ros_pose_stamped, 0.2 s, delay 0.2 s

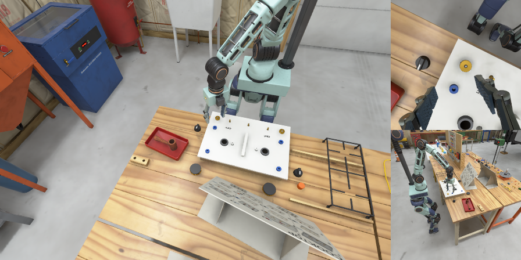R 375 -169 985, 0 0 -100, -65 76 0, 72. Base. Camera 940 -48 1717, -52 -22 -82, -29 95 -6
pose: {position: {x: 0.3754, y: -0.1691, z: 0.9851}, orientation: {x: 0.345, y: -0.939, z: 0.000, w: 0.001}}
gripper: {position: 0.0723}
base: {forward: 0.0000, left: 0.0000, turn_left: 0.000}

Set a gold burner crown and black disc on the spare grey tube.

pose: {position: {x: 0.4698, y: -0.1807, z: 0.9849}, orientation: {x: 0.662, y: -0.750, z: -0.001, w: 0.002}}
base: {forward: 0.0000, left: -0.0001, turn_left: 0.000}
